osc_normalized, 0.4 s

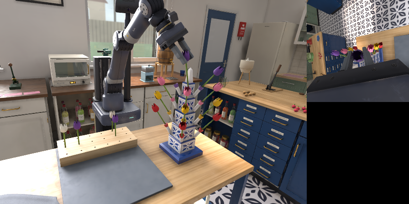R 690 76 487, 43 48 -77, 19 -88 -44, 29. Base. Camera 1216 -380 553, -80 49 -34, 50 86 5

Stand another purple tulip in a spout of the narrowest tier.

[-0.034, 0.060, -0.132, -0.003, 0.046, 0.020, 0.49, 0.000, 0.000, 0.000]
